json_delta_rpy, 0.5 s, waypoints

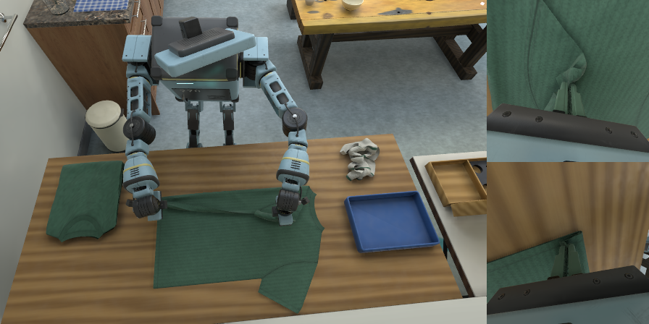R 620 -148 33, -38 -3 -93, -92 -11 38, 4. L 672 359 32, -1 0 -100, 99 11 -1, 4. Base. Camera 1046 200 1172, -49 0 -87, -1 100 1

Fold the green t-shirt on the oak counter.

{"right": {"position": {"x": -7.9, "y": -2.8, "z": -8.1}, "rotation": {"roll": 0.7, "pitch": -6.0, "yaw": -0.5}, "grip": 0.00}, "left": {"position": {"x": -1.2, "y": 0.0, "z": -9.7}, "rotation": {"roll": 0.0, "pitch": -0.1, "yaw": -0.2}, "grip": 0.05}}
